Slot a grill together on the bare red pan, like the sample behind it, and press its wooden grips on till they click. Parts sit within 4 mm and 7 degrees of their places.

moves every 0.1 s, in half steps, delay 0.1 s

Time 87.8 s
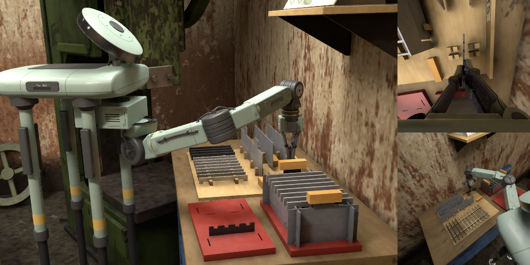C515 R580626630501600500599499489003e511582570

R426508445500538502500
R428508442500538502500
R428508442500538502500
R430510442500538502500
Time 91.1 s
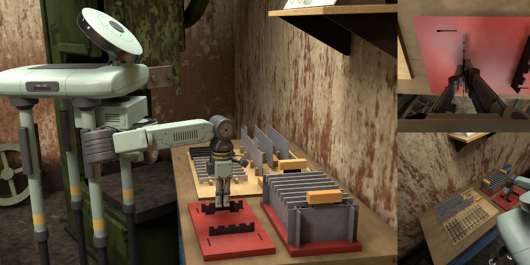C515 R516643567500600500516500401003e430586539

R500510500
R500510500
R500506500
hold
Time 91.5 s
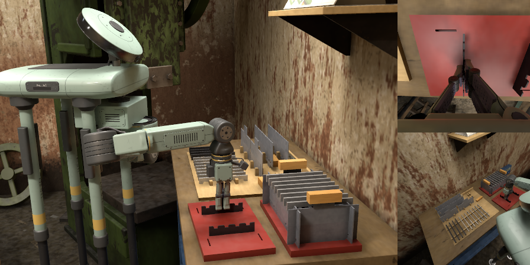C515 R516645567500600500516500401003e430587539

hold
R500502500500500500510
hold
hold
hold
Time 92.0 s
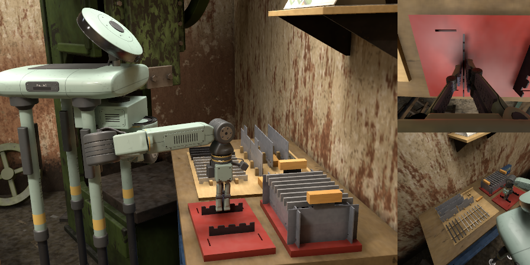C515 R516645567500600500516500401016e430587538

R500492500
R500474500
R500452508
R499430523
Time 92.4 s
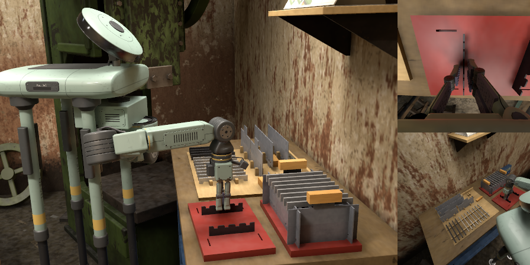C515 R516643567500600500516500401016e430586539

R498434548500500500508
R499458578
R498484603500502500500e547490498
R498500609e562506492
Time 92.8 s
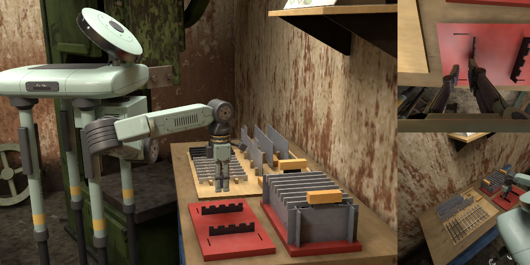C515 R516630580500600500516500401024e436579541

R497506607e567500497
R496506612e582504498
R497506607502502502500e589504503
R499510607e602508508
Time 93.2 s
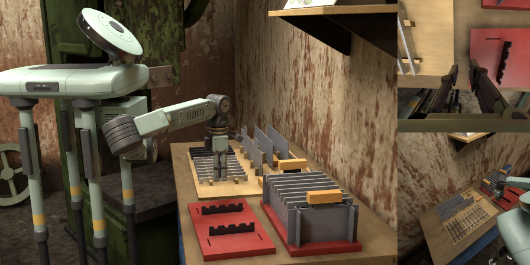C515 R515631600500600499515499401024e448579540

R498510609e607500519
R497508607e613506528
R496508610502502500500e615500540
R498508609e622508551
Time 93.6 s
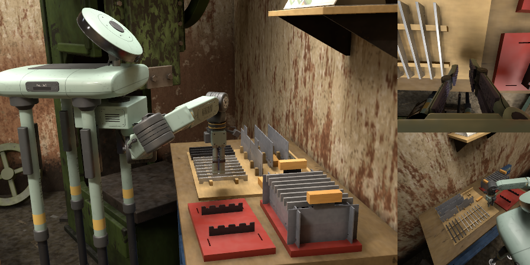C515 R514633626500600500514500401024e476579547

R498508609e627516564
R499508607e617512572
R499508607e600496582
R498508609502502500500e599504593
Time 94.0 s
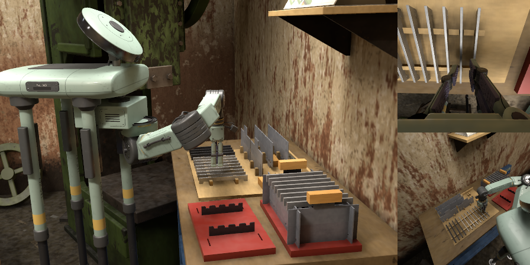C515 R514635646500600500513500401024e496580557

R498508609e588502601
R498508609e581510605
R497508607e573518607
R499508607502502500500e559510608
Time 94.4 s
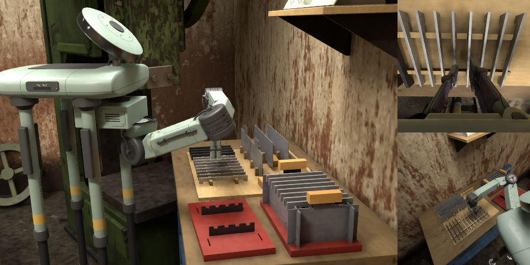C515 R513637672500600500512500401024e520581585

R499508607e541492610
R498508609e533494611
R498508603e534522607
R501508594502502498500e528528598
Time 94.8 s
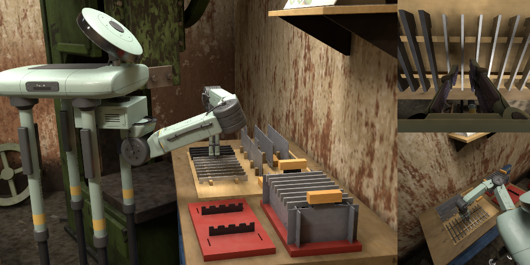C515 R513638692500600500511500401024e526580603

R501508576e515516577
R501504549
R501502524
hold
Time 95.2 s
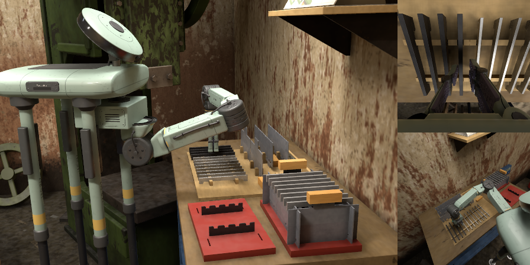C515 R512640709500600500511500401024e530584621

hold
R500500500
hold
R502510500
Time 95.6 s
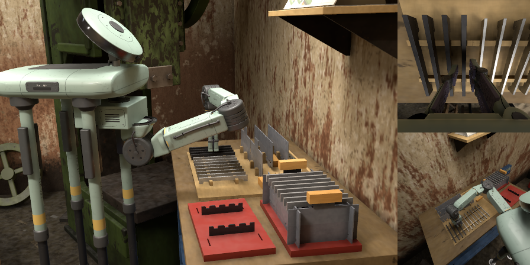C515 R513640710501600500511500401024e530584621

R502524500
R502534500
R500534500
R500524500
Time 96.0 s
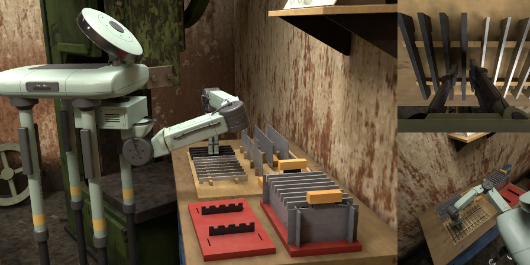C515 R513644710501600500511500401024e531586621

R500512498
hold
R500500500
R500498502500500500476
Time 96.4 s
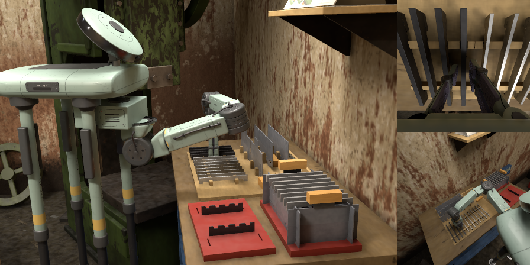C515 R513647709501600500511500401024e531587621

hold
R500500500
hold
hold
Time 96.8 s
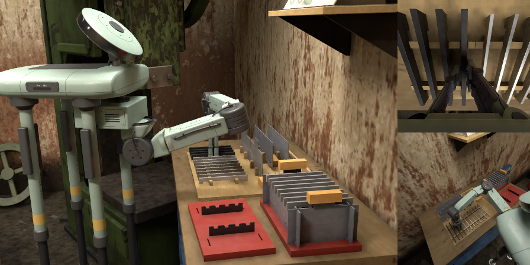C515 R513647710501600500511500401010e531587621

hold
hold
hold
hold
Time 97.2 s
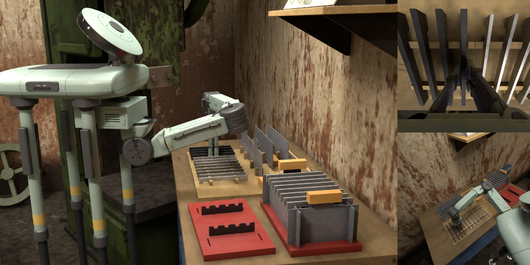C515 R513647710501600500511500401010e531587621

hold
R500482500
R500460498
R501428494500498500500
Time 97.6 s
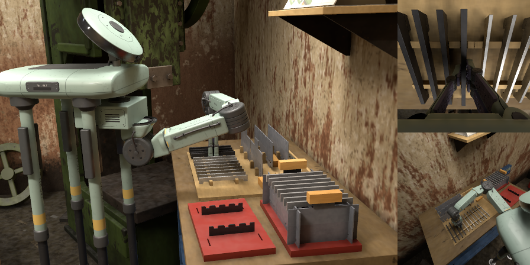C515 R513645710501600500511500401010e531587621

R500406484500496500500
R504404462500488500500e487470468
R507418439500482500500
R509442414498476500500
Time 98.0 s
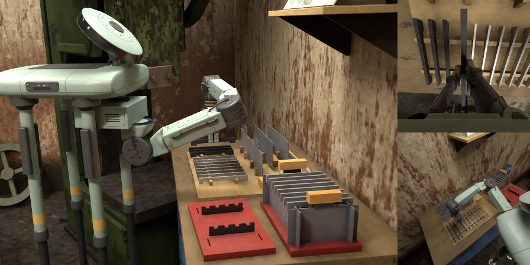C515 R513627704501600501517501401010e528580617

R510466397498470500500
R513488393498468500500
R513500393498468500500e477526397
R513508393498468500500e464520393
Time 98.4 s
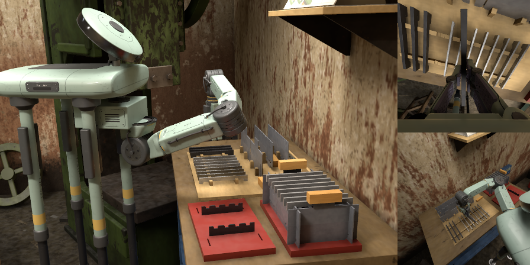C515 R516621683501600501537500407010e525582598

R512510389498468500500e448512389
R512510389498468500500e437506391
R512508391500468500500e425502396
R513508393500468500500e416502400
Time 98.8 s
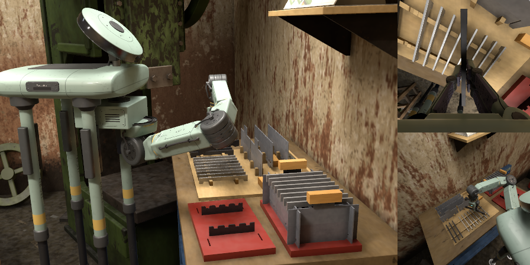C515 R518623659501600501558500419010e515585575

R511508393498468500500e404490409
R510508391498468500500e400496418
R512508391498468500500e402504428
R514508390500468500500e398504437
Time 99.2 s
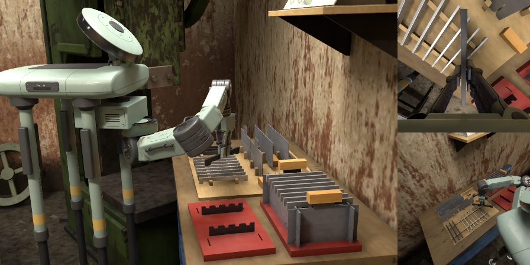C515 R521625633500600501578500437010e490586551

R513508393500468500500e402506448
R510508391498468500500e402504456
R510508391498468500500e404500466
R512508391498468498500e410500475
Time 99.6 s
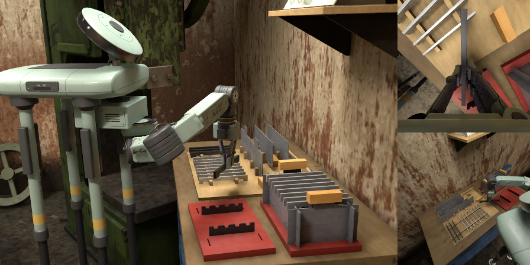C515 R523627613500600501589501455010e474587542

R513508393500468498500e416498482
R514508390500466500500e427504486
R513506393498468500500e439496493
R514508390498468500500e445500494
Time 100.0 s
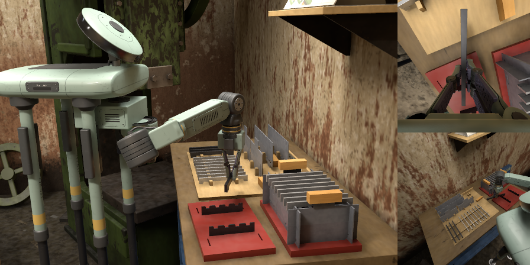C515 R526629587500600501598501480010e453588538

R513508393498468498500e451492499
R513512393500468498500e463504498
R513512395500468498500e476518495
R512518405498472500500e485516495
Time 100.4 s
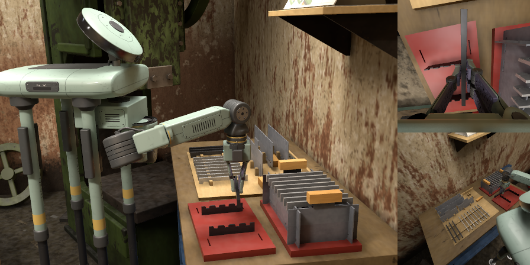C515 R529632564500600502600500503010e444590537

R510520426498478500500e486494501
R508520453498484498500e490492502
R505518474e496498501
R504512489500496500500
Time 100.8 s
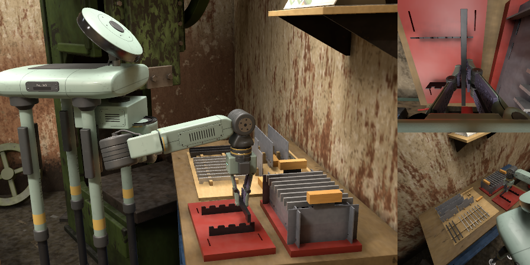C515 R530636552500600501599500515010e442589537

R502502498500498500500
hold
hold
hold
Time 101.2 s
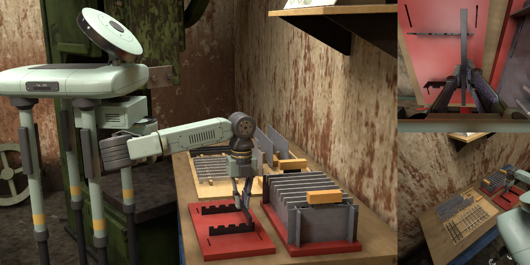C515 R530637552500600501599500516010e442590537

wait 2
R500502500500502500500
R502506500
R500508500
R500508500
R500506500
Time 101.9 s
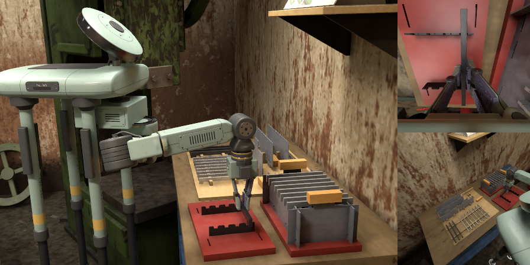C515 R531639552500600501599500515010e442590536

R500508500
R500508500
R500508500
R500508502
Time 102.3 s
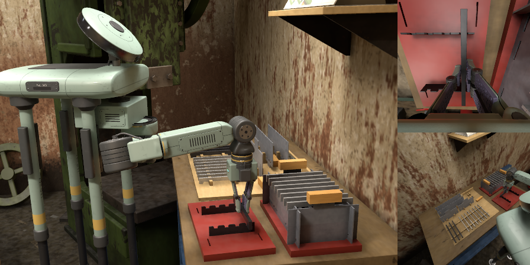C515 R531641552500600501599500515010e442591536

R500508502
R500508500
hold
R500502500
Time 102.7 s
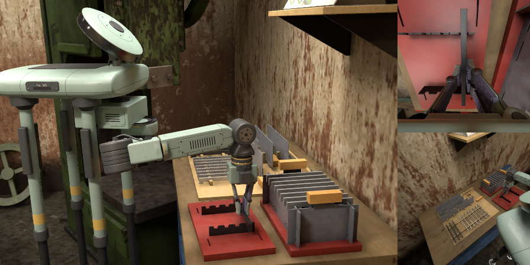C515 R531643552500600501599500515010e442592536

hold
hold
R500498500
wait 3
R500500500500500500510
hold
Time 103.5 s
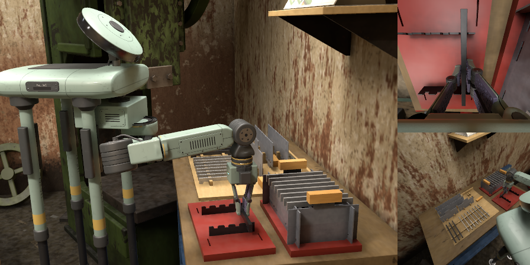C515 R531643552500600501599500515010e442592536

hold
hold
R500494500
R500480500
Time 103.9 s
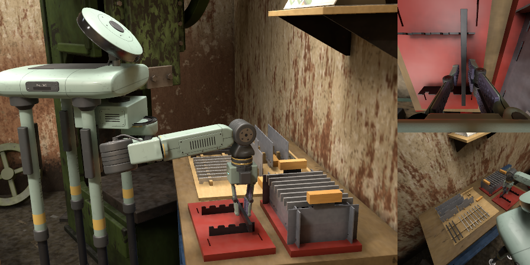C515 R531643552500600501599500515020e442592536

R497458507500502500500
R497434523500506500500
R494428546500512500504
R492448576500520500500
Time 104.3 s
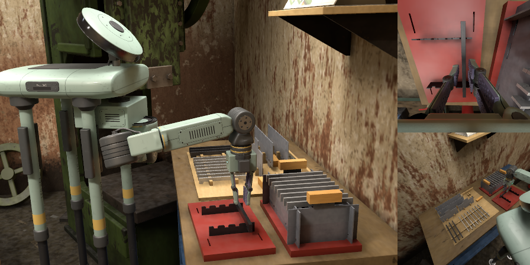C515 R530630557500600501599500511020e443586538

R489474597500528500500
R489492605500530500500
R487502607502530502500
R488506609502530502500e536488506
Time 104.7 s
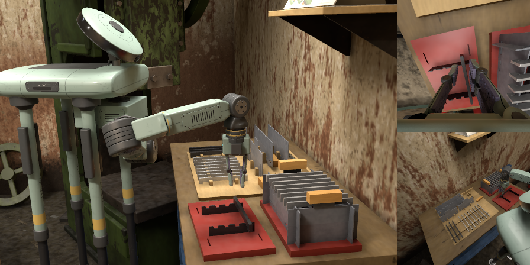C515 R528627578500600500599500490024e446578541

R488510609500530500500e544494504
R490512609502530500500e558506503
R488510609502532500500e568512503
R488510609502532500500e578512509
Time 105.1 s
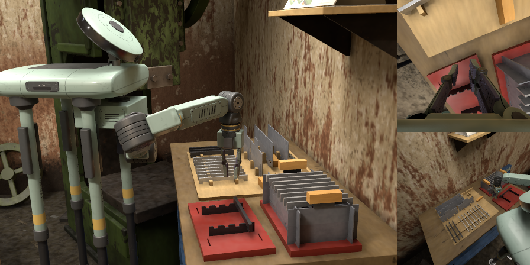C515 R525629599501600500596500470024e454577541

R489510607502530500500e580500519
R489510607502530502500e588500525
R488508609502530502500e600506535
R488510609502530500500e603512540
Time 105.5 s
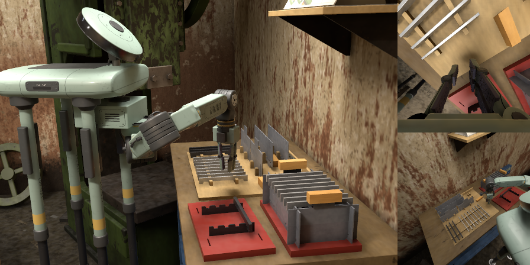C515 R523631621500600500587500450024e471578545

R488510609502530500500e604506553
R488510609502532500500e604508563
R488508609500532500500e604510573
R489510607500530500500e598510581
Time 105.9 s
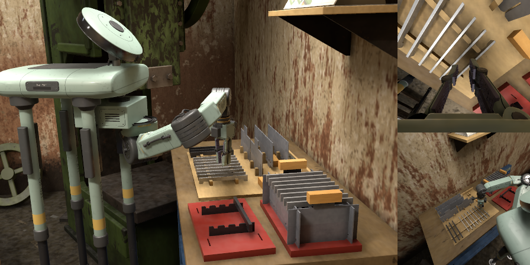C515 R520633645501600500573499432024e493579556

R490510609502530500500e588502589
R488510609502532500500e581504595
R489508607502530500500e571506599
R489508605502530500500e564512602
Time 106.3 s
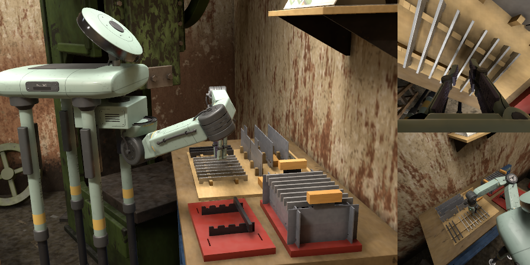C515 R517635671500600499554499416024e517580581

R488508609502532500500e553502607
R487510607502530500500e547512608
R488510609502530500500e539514612
R489510607502530500500e524502607
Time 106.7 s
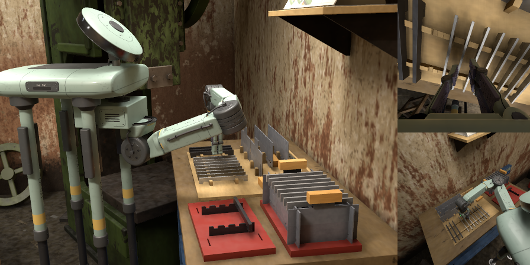C515 R515637691500600500537500407024e525581599

R490508603502530500500e511490602
R491508596502528500500
R493508579502522500500
R496506556502516500500
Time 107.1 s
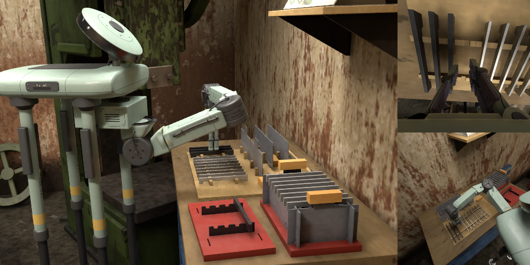C515 R512639713500600499517500401024e529581622

R497504533502510500500
hold
hold
hold
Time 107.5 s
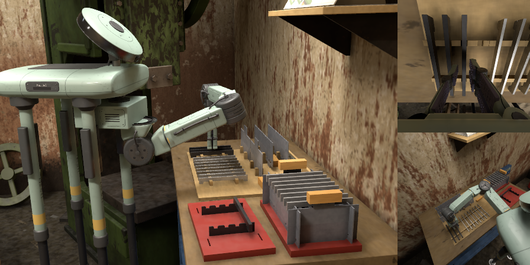C515 R512640719500600500511500401024e528580630

R500500500
R500506500
R500522500
R502534500
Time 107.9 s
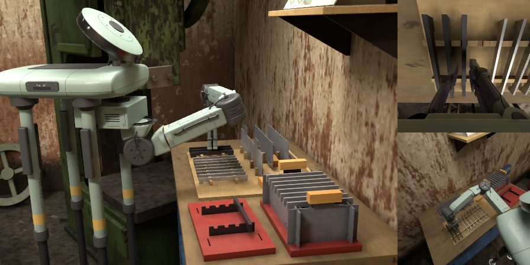C515 R512641719500600500511500401024e529580630

R502534500
R500526500
R498514500
hold
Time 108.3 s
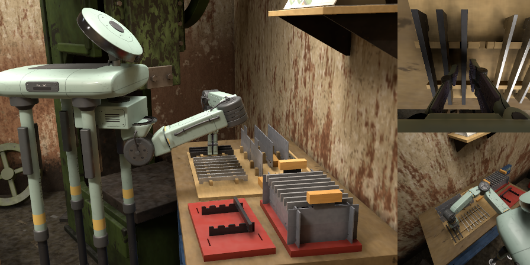C515 R512647719500600500511500401024e530583630

hold
R502500498500500500476
hold
R500500500
hold
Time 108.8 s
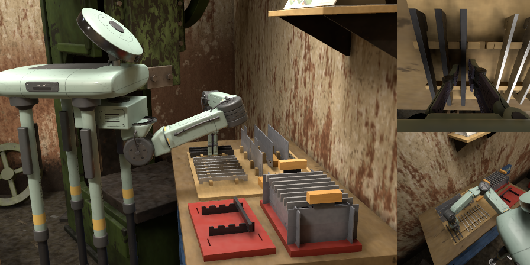C515 R512647718500600500511500401018e530583629

hold
hold
hold
hold
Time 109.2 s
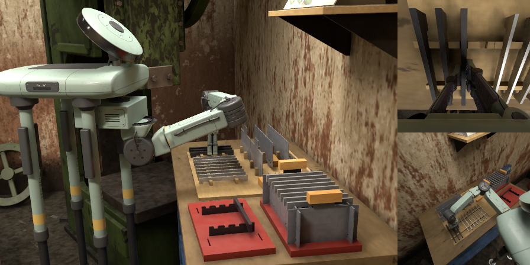C515 R512647718500600500511500401010e530583630

hold
hold
R500482500
R500460500
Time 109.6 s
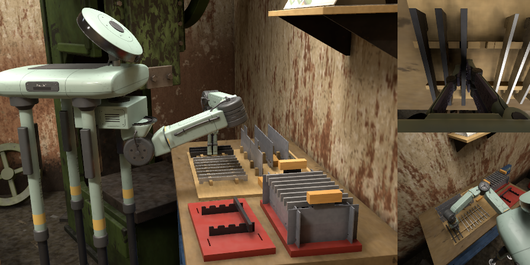C515 R512646718500600500511500401010e529583630

R499430494500498500500e497490497
R501406485500496500500e500498492
R504404462500490500500e497490470
R504418438500484500500e493480448
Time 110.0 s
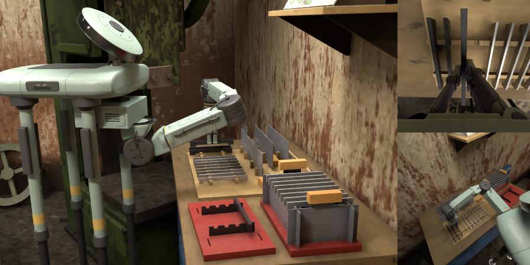C515 R512631716500600501513501401010e529581628

R505440415500478500500e493488424
R507464402498472500500e492498410
R507486394498470500500e487504398
R507498392498470500500
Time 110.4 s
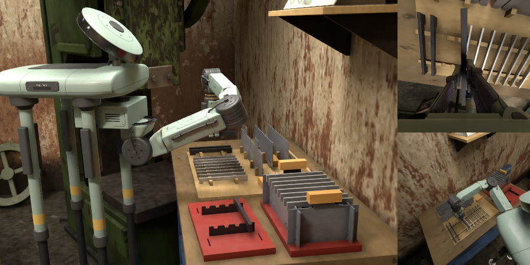C515 R514620695500600501533501406010e527580607

R505506392498470500500
R507508392498470500500e472528395
R508510392498470500500e455512389
R508510388498470500500e440502386
